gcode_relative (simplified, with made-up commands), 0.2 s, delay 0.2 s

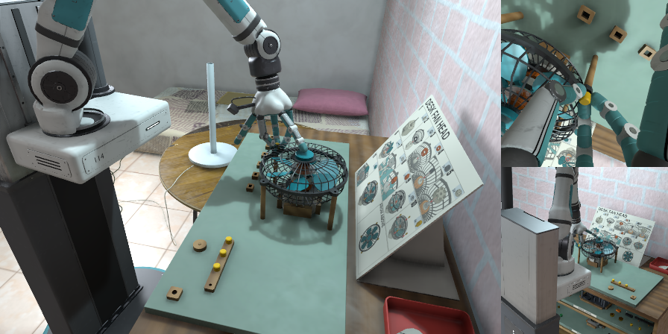R 455 269 139, 22 -8 -97, 29 96 -1, 9, tips 0 -10 147, 110 -35 132, 8 11 147, -8 11 147, -112 -37 129. Base. Camera 731 -505 567, -35 78 -52, 91 41 0

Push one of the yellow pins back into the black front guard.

G91 G1 X-0.3 Y-0.2 Z-1.0 A0.0 B-0.1 C0.0 S0.0
